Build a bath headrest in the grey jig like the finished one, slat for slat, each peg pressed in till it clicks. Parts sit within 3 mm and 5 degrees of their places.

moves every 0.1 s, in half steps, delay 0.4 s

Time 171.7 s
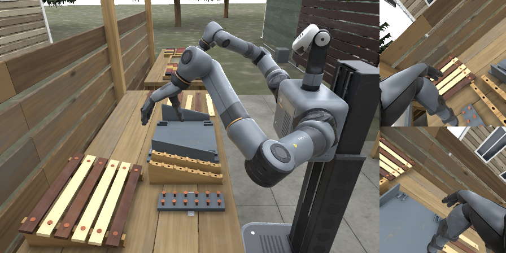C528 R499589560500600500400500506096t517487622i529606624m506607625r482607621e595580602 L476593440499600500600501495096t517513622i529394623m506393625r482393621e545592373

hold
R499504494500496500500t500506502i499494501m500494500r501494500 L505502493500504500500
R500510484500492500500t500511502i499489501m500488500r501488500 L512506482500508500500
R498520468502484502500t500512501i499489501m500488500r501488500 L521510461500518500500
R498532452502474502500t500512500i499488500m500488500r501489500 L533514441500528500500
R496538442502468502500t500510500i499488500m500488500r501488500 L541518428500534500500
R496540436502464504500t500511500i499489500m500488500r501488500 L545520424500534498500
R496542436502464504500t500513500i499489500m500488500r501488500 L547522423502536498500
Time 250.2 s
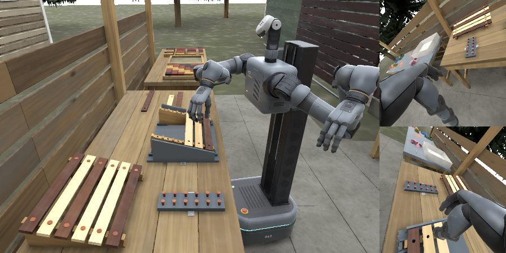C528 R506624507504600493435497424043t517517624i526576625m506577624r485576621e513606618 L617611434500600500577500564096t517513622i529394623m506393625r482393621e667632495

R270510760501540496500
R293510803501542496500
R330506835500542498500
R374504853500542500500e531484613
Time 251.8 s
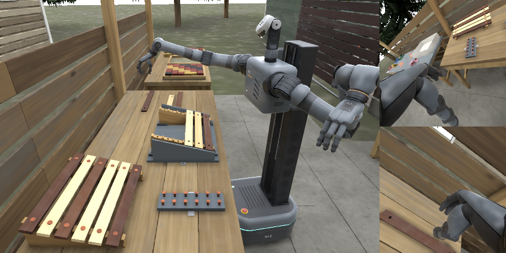C528 R417625692500600491400500501043t517517624i526576625m506577624r485576621e526599681 L617611434500600500577500564096t517513622i529394623m506393625r482393621e667632495

hold
R499500496
hold
hold
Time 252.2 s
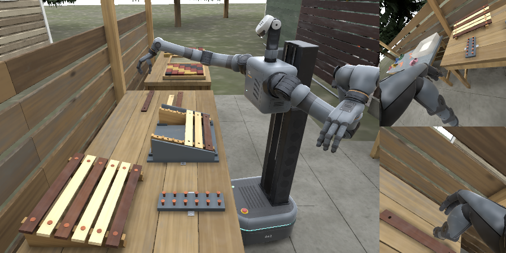C528 R416624691500600491400500501043t517517624i526576625m506577624r485576621e526599681 L617611434500600500577500564096t517513622i529394623m506393625r482393621e667632495

hold
R500516500t500497500i500504500m500503500r500504500
R500538500
R500568502t500497500m500503500
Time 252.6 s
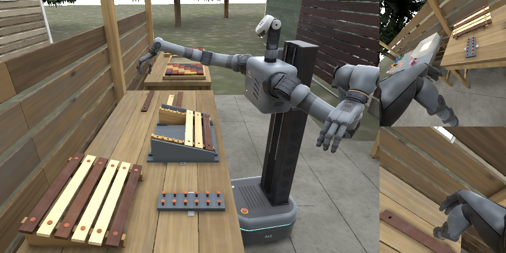C528 R416625691500600491400500501043t517517624i526576625m506577624r485576621e526599681 L617611434500600500577500564096t517513622i529394623m506393625r482393621e667632495

R500590502
R502606502
R502606502
R500604502
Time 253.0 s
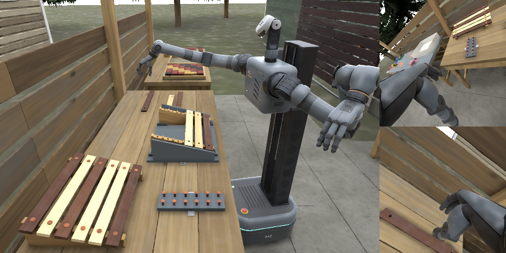C528 R416632691500600491400500501049t517514624i527580625m506579624r484580621e527603682 L617611434500600500577500564096t517513622i529394623m506393625r482393621e667632495

R500600502
R500576500
R500548500502502500500e499512496
R502522500
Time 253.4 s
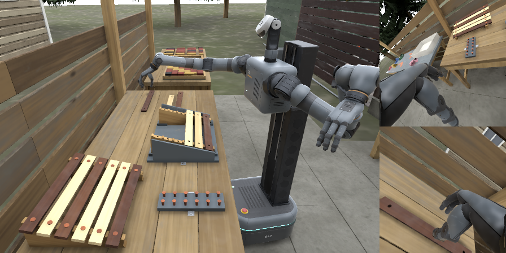C528 R417656691500600491400500501050t517514624i527580625m506580624r484580621e529613683 L617611434500600500577500564096t517513622i529394623m506393625r482393621e667632495

R502504500500500500500
hold
R500500500
hold
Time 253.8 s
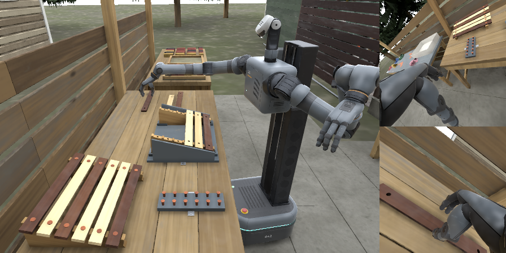C528 R417668691500600492400500501050t517514624i527580625m506580624r484580621e529617681 L617611434500600500577500564096t517513622i529394623m506393625r482393621e667632495

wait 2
R500508500
R498518498
R498530498
R498538498t500504500i500497500m500497500r500497500
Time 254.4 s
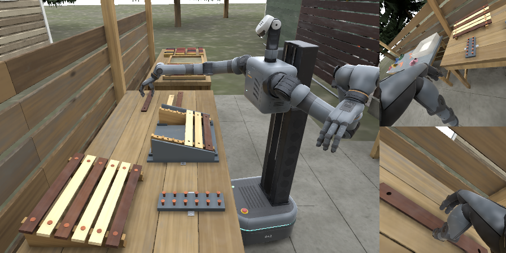C528 R417668691500600492400500501050t517514624i527580625m506580624r484580621e529617681 L617611434500600500577500564096t517513622i529394623m506393625r482393621e667632495

R500534498i500499500m500499500r500496500
R500520500t500510499i500495499m500498500
R500510500t500501500i500499500m500500501r500498500
R500504500t500507499i500495500m500498500r500496500
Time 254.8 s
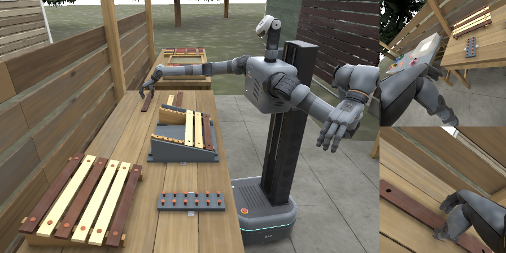C528 R417674691500600492400501501049t517514624i526579625m506580624r484580621e528619679 L617611434500600500577500564096t517513622i529394623m506393625r482393621e667632495

Rt501513498i499491499m500494499r500499500
R500504500500500498500i499492499r500495500
Rt501515496i499491498m500494499
Rt502517496i499489498r500496499
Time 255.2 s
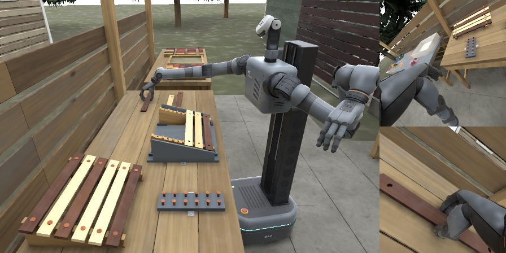C528 R416676691500600492400500501041t517520623i526576625m506578625r485576621e528620678 L617611434500600500577500564096t517513622i529394623m506393625r482393621e667632495

Rt502519495i499487497m500494499r500496499
hold
Rt502520495i499487497
hold
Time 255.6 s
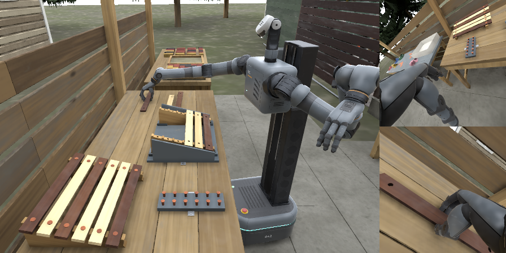C528 R416676691500600492400501501034t517524623i526573624m506574624r485573621e528620678 L617611434500600500577500564096t517513622i529394623m506393625r482393621e667632495

R502500500
R502486500
R502466498
R508436481
R519418461
R529416444
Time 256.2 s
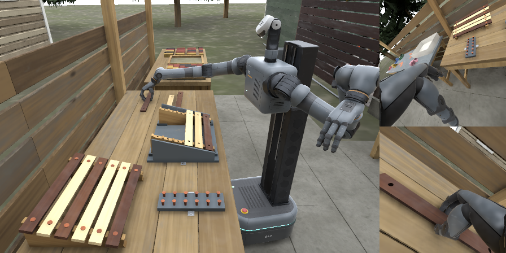C528 R417676691501600492400501501033t517524623i526573624m506573624r485573621e528619679 L617611434500600500577500564096t517513622i529394623m506393625r482393621e667632495

R535426429e538474543
R538432422e533474536
R540434420
R538432420
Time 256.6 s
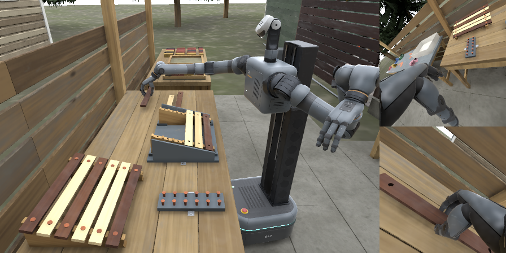C528 R420660684500600492400500501033t517524623i526573624m506573624r485573621e534616687 L617611434500600500577500564096t517513622i529394623m506393625r482393621e667632495

R538434422
R538436418
R541442414
R543454412
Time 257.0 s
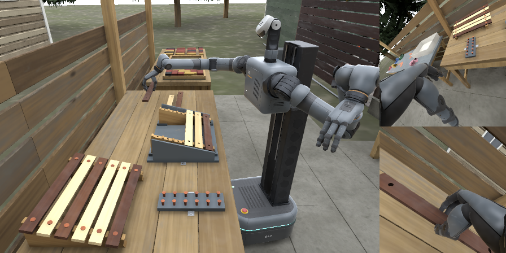C528 R428646667500600492400500501033t517524623i526573624m506573624r485573621e540611693 L617611434500600500577500564096t517513622i529394623m506393625r482393621e667632495

R545464409500500502500
R546476403
R548486401e484502486
R548492403498498500500e480502482
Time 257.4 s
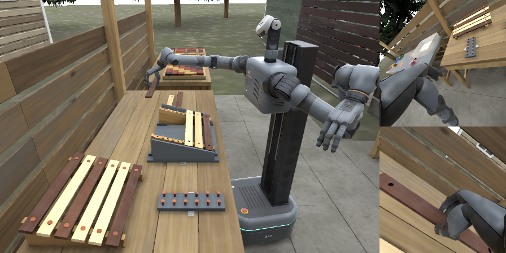C528 R437633648500600492400500501033t517524623i526573624m506573624r485573621e540608694 L617611434500600500577500564096t517513622i529394623m506393625r482393621e667632495

R546496403
R548502403
R548500403500500500500
R548500403
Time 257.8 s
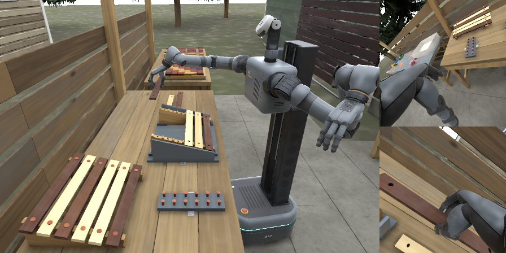C528 R447629627498600492400498501033t517524623i526573624m506573624r485573621e537608691 L617611434500600500577500564096t517513622i529394623m506393625r482393621e667632495

R548502401
R548504403
R548506403e462508442
R548510403500500502500
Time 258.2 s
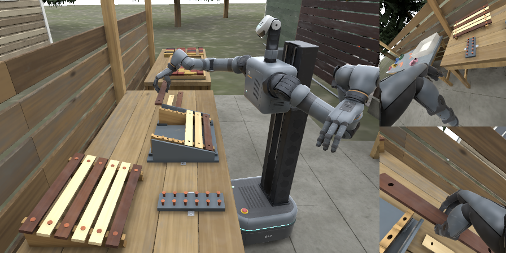C528 R458630605498600492400498501033t517524623i526573624m506573624r485573621e529612683 L617611434500600500577500564096t517513622i529394623m506393625r482393621e667632495

R548512403
R548514403
R546516405
R546516403e478504420
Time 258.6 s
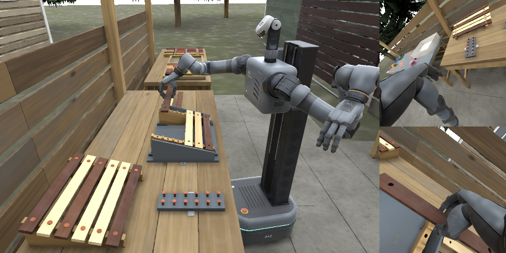C528 R468631584497600492400497501033t517524623i526573624m506573624r485573621e521615670 L617611434500600500577500564096t517513622i529394623m506393625r482393621e667632495

R546518405498498500500e482500422
R540530420
R532544437
R518544465
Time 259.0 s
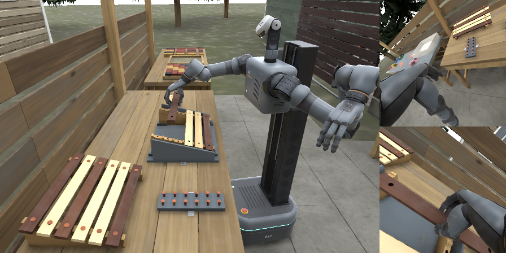C528 R478635562497600492400497501033t517524623i526573624m506573624r485573621e515617653 L617611434500600500577500564096t517513622i529394623m506393625r482393621e667632495

R507538489
R502522500
Rm500496500
R500500500
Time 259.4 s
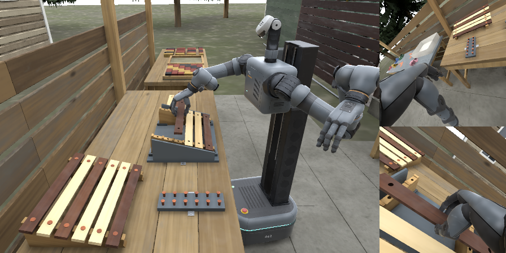C528 R485643548496600492400496501033t517524623i526573624m506573624r485573621e514620641 L617611434500600500577500564096t517513622i529394623m506393625r482393621e667632495

hold
hold
hold
R500510500502500500500
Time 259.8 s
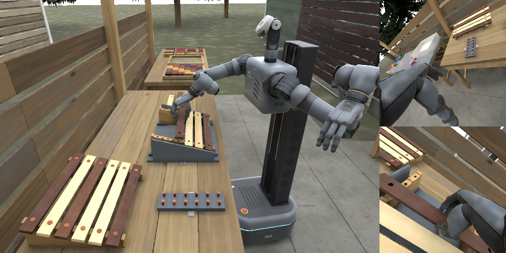C528 R485646548496600492400496501033t517524623i526573624m506573624r485573621e514621642 L617611434500600500577500564096t517513622i529394623m506393625r482393621e667632495

R498522498
R496528499
R494526501
R494520501
R496512501
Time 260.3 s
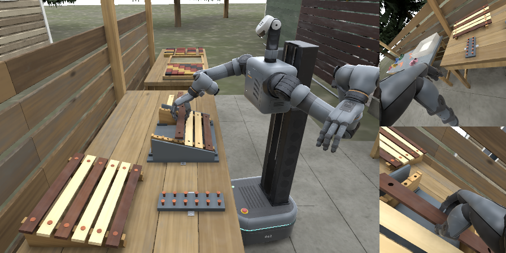C528 R485647548497600492400497501033t517524623i526573624m506573625r485573621e515622641 L617611434500600500577500564096t517513622i529394623m506393625r482393621e667632495

R496504501
R494500501
hold
hold
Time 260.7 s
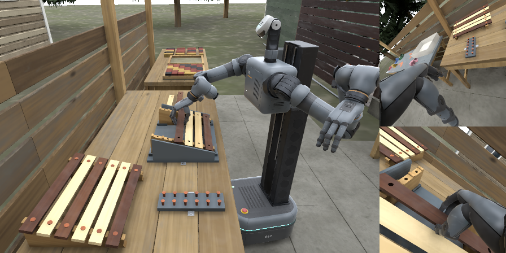C528 R484653548497600492400497501033t517524623i526573624m506573625r485573621e515624642 L617611434500600500577500564096t517513622i529394623m506393625r482393621e667632495

hold
Rt501516496i499491498m500497499r500498500
Rt500505499i500497500m500499500r500499500
Rt500499500i500501500m500501500r500501500
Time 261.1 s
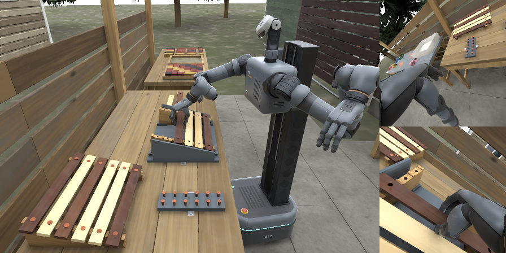C528 R483653548497600492400497501033t517523623i526572624m506573624r485573621e515624642 L617611434500600500577500564096t517513622i529394623m506393625r482393621e667632495

Rt500499500i500501500m500502500
Rt500499500i500502500m500502500r500502500
Rt500499500i500503500m500503500r500503500
Rt500499500m500502500
Rt500499500i500501500
R500496500t500498500
R500482502t500498500
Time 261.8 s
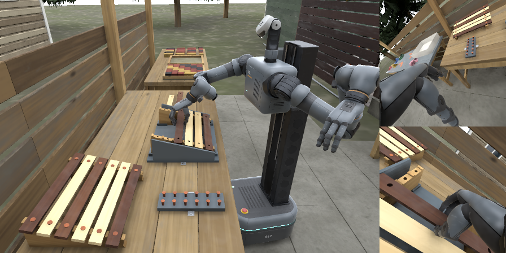C528 R483653548497600492400497501038t517520623i526574624m506575625r485574621e515624642 L617611434500600500577500564096t517513622i529394623m506393625r482393621e667632495

R499466506t500496500i500502500m500502500r500502500e494482503
R494454529t500495500i500504500m500503500r500504500e495476525
R487450558m500503500
R481460585
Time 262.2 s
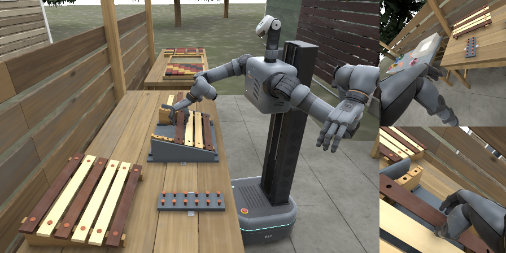C528 R483652548497600492400497501041t517519623i526576625m506577625r485576621e515623642 L617611434500600500577500564096t517513622i529394623m506393625r482393621e667632495

R479472602
R477480606
R477482606e535486596
R475486606e540480592
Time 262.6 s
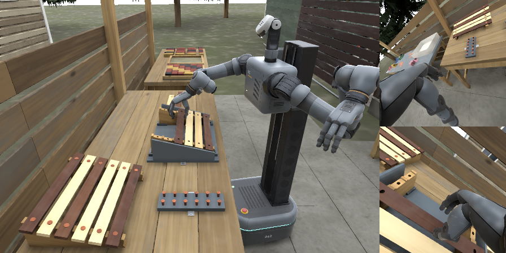C528 R481642557496600492400496501049t516514623i527579625m506580625r484580621e515619652 L617611434500600500577500564096t517513622i529394623m506393625r482393621e667632495

R475488606500502498500e548480589
R477492606
R477496606
R477500606502500498500
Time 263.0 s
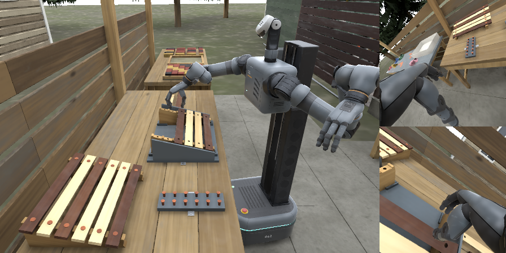C528 R476638580496600492400497501050t516514623i527580625m506580625r484580621e523617673 L617611434500600500577500564096t517513622i529394623m506393625r482393621e667632495

R476502608502502498500
R475508606500502498500
R477514606e569458552
R477522604500502498500e564454542
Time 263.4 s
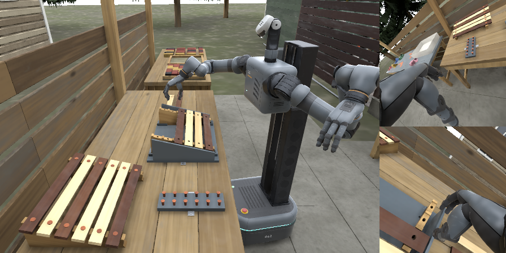C528 R471637604498600492400498501050t516514623i527580625m506580625r484580621e536612690 L617611434500600500577500564096t517513622i529394623m506393625r482393621e667632495

R477532602
R478542598
R478550594
R480556591
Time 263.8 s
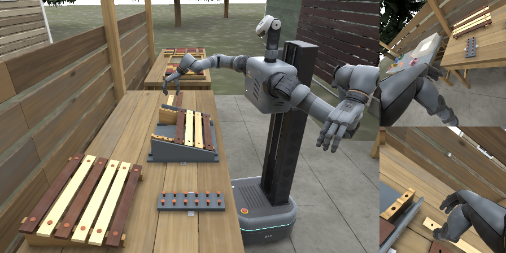C528 R466639627499600492400499502050t516514623i527580625m506580625r484580621e552604702 L617611434500600500577500564096t517513622i529394623m506393625r482393621e667632495

R479560589
R484566579
R486570566
R491560539
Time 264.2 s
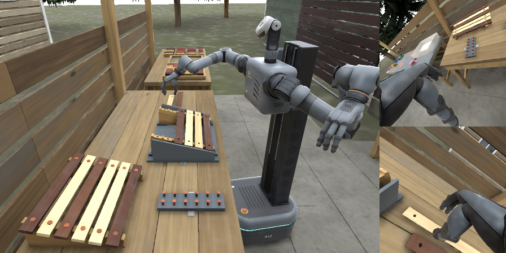C528 R461649649500600491400500503050t516514623i527580625m506580625r484580621e562597706 L617611434500600500577500564096t517513622i529394623m506393625r482393621e667632494

R496544515
R500522502
hold
hold
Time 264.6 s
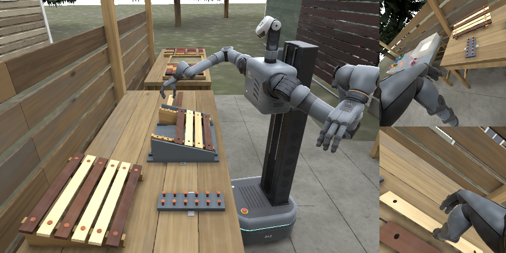C528 R458663665500600491400500503050t516514623i527580625m506580625r484580621e564600707 L617611434500600500577500564096t517513622i529394623m506393625r482393621e667632494

hold
hold
R500518498
R498536498t500504500i500497500m500497500r500497500
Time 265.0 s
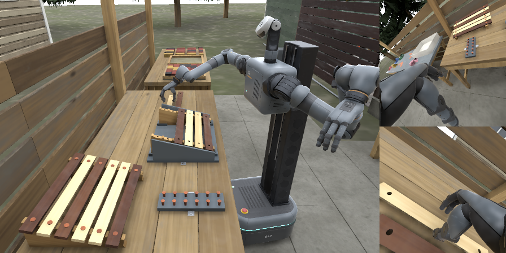C528 R458667665500600492400500503050t516514623i527580625m506580625r484580621e564602707 L617611434500600500577500564096t517513622i529394623m506393625r482393621e667632494

R498542498500502498500i500499500m500499500r500495500
R500534500t501511499i500495500m500497500
R500522500t501500500i500499500m500499500r500498500
Rt501507499i500495499m500497499r500496500
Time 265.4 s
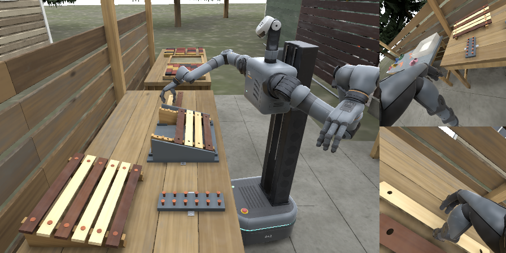C528 R458671665500600492400500503049t516514623i526579625m506580625r484580621e563605706 L617611434500600500577500564096t517513622i529394623m506393625r482393621e667632494

Rt500497500i500499500m500498500r500499500
Rr500501500
Rt499498501i500497501m500496501r500499500
R502502500500500500500t500499500i500496500r500499500
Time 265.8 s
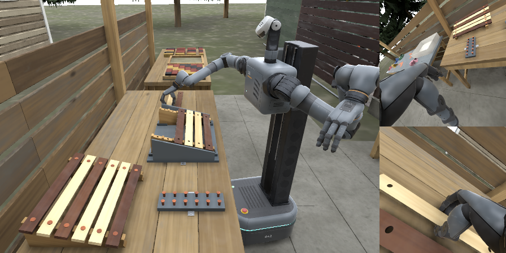C528 R458676665500600492400500504040t517520623i526576624m506577624r485575621e563608706 L617611434500600500577500564096t517513622i529394623m506393625r482393621e667632494

Ri500495500m500495500r500499500
Rt500499500i500500499m500495500r500501500
R500504502i500501500m500495500
Rm500495500
Rt500504500i500499500m500499500r500499500
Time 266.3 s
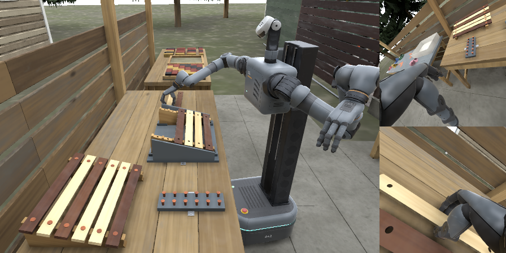C528 R457676665500600492400500504038t517519623i526572625m506574625r485574621e563608706 L617611434500600500577500564096t517513622i529394623m506393625r482393621e667632494

Rt501513498i499494499m500498499
Rt502522496i499489498m500496498r500497500
Rt502522495i499489498m500494498r500497499
Rt502521495i499488497m500492498r500497499
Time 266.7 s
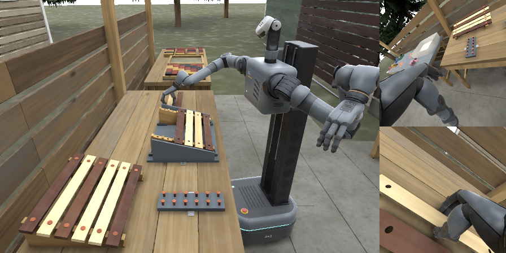C528 R457676665500600492400500504038t517517624i526573625m506570625r485575621e563608706 L617611434500600500577500564096t517513622i529394623m506393625r482393621e667632494

Rm500491498r500497500
Rr500498500
Rt502521495
hold
R502494500
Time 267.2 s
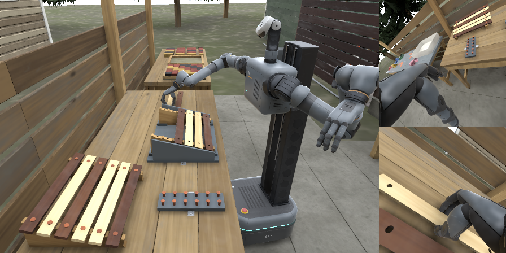C528 R457676665500600492400500504033t517521623i526570624m506570624r485571621e563608706 L617611434500600500577500564096t517513622i529394623m506393625r482393621e667632494

R502478500
R500448500
R500416498
R499398496
R499390492
R502392486e503432494
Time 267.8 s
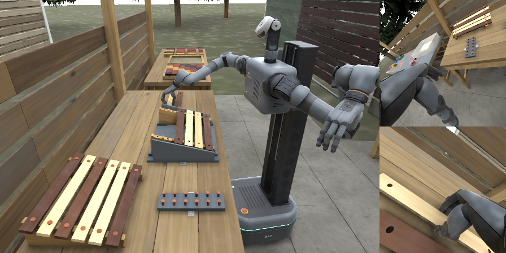C528 R458671665500600492400500504033t517521623i526570624m506570625r485571621e563605706 L617611434500600500577500564096t517513622i529394623m506393625r482393621e667632494

R503396477
R506406457
R511432430500498500500
R510456410
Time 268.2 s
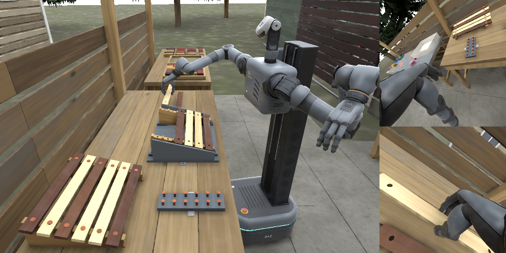C528 R458645663500600492400500504033t517521623i526570624m506570625r485571621e565590706 L617611434500600500577500564096t517513622i529394623m506393625r482393621e667632495

R513480397
R512494394500500502500
R514498393
R516498391
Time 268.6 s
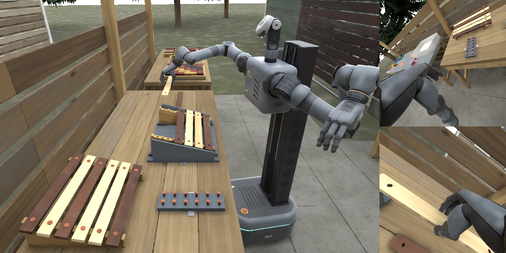C528 R460632649500600492400500503033t517521623i526570624m506570625r485571621e560592705 L617611434500600500577500564096t517513622i529394623m506393625r482393621e667632495

R514500393
R514500393498498500500
R514500393498498502500e433526438
R516500393e435520432
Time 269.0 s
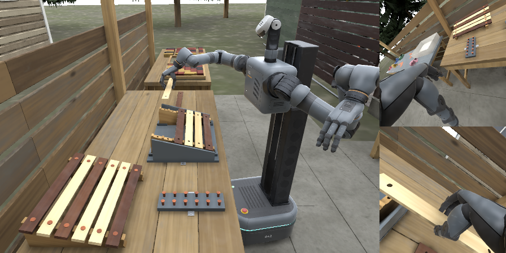C528 R463631626499600492400499503033t517521623i526570624m506570625r485571621e546604698 L617611434500600500577500564096t517513622i529394623m506393625r482393621e667632495

R514500393e438518425
R514500391e441514419
R514500393e447508414
R517500395e452502411
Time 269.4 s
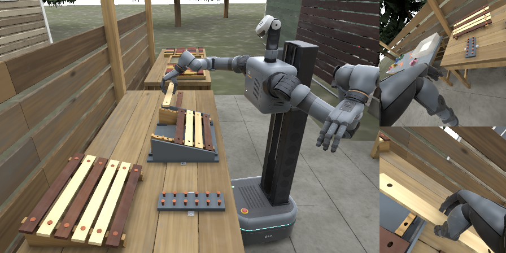C528 R466631602498600492400498502033t517521623i526570624m506570625r485571621e531611685 L617611434500600500577500564096t517513622i529394623m506393625r482393621e667632495

R517498395498498502500
R514498393
R514500393
R514502403500500502500
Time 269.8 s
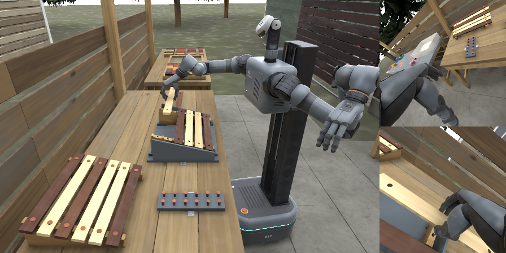C528 R469632578498600492400498502033t517521623i526570624m506570625r485571621e519613666 L617611434500600500577500564096t517513622i529394623m506393625r482393621e667632495

R511506426
R508518453
R505536475e500506482
R501544490
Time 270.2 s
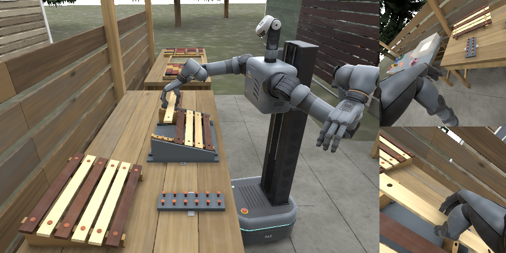C528 R472632556497600492400497502033t517521623i526570624m506570625r485571621e513612646 L617611434500600500577500564096t517513622i529394623m506393625r482393621e667632495

R500542498
R502532500
R500514502
hold
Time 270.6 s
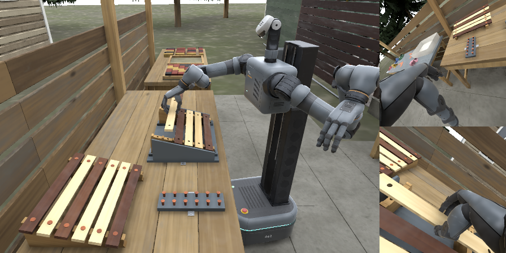C528 R473638548496600492400496502033t517521623i526570624m506570625r485571621e512614641 L617611434500600500577500564096t517513622i529394623m506393625r482393621e667632495

hold
hold
hold
R498510498502498500500
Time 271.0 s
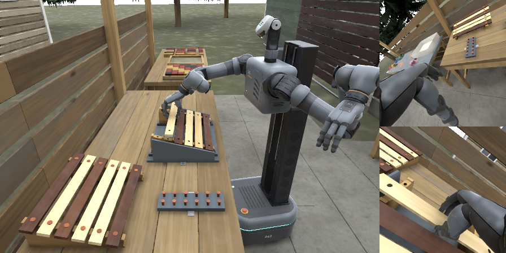C528 R473643548496600492400496502033t517521623i526570624m506570625r485571621e513616641 L617611434500600500577500564096t517513622i529394623m506393625r482393621e667632495

R494522497
R492526497
R492524501
R494520501
R496514501
